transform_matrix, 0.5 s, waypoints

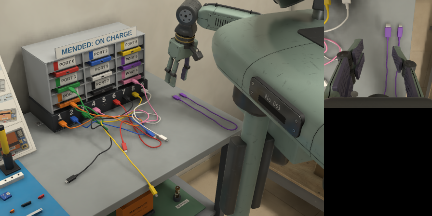R 757 15 107, 15 6 -99, 35 -94 0, 50. Base. Camera -392 491 737, 80 -29 -52, -33 -94 2
matrix: 0.926 0.347 0.149 0.757 0.342 -0.938 0.057 0.015 0.160 -0.002 -0.987 0.107; gripper: 0.050
base: 0.000 0.000 0.000

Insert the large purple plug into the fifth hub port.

matrix: 0.925 0.347 0.152 0.771 0.342 -0.938 0.055 -0.009 0.162 0.001 -0.987 0.069
